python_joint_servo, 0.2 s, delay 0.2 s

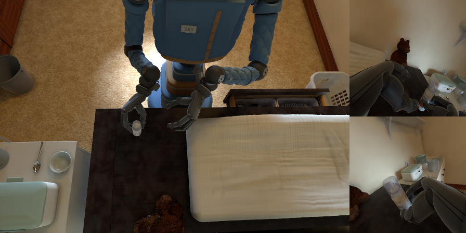R joints 8 11 -16 127 147 81 -76, 523 -275 96, 78 17 -60, 25 -96 7, 27, tips 17 24 123, 25 69 125, 6 67 125, -14 61 121. L joints 44 7 -53 109 12 -61 99, 508 -137 177, 12 -87 -47, -99 -14 0, 62, tips 17 -8 124, 27 -85 125, 6 -87 125, -16 -88 121. Torso joints 389. Camera 786 -175 913, -35 7 -93, 4 100 6
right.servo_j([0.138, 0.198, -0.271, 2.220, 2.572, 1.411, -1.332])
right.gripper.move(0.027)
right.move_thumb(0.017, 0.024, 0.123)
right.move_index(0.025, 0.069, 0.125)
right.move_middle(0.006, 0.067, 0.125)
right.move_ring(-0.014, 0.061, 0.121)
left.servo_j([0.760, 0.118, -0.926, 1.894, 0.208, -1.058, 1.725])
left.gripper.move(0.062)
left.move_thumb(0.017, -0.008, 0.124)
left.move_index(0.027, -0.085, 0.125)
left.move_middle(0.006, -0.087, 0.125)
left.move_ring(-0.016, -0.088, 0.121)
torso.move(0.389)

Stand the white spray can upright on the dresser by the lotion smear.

right.servo_j([0.049, 0.220, -0.285, 2.208, 2.522, 1.294, -1.123])
right.gripper.move(0.013)
right.move_thumb(0.021, 0.050, 0.115)
right.move_index(0.024, 0.051, 0.120)
right.move_middle(0.006, 0.058, 0.122)
right.move_ring(-0.013, 0.062, 0.121)
left.servo_j([0.734, 0.049, -0.988, 1.761, 0.127, -0.979, 1.732])
left.gripper.move(0.064)
left.move_thumb(0.017, -0.006, 0.124)
left.move_index(0.027, -0.087, 0.125)
left.move_ring(-0.017, -0.088, 0.121)
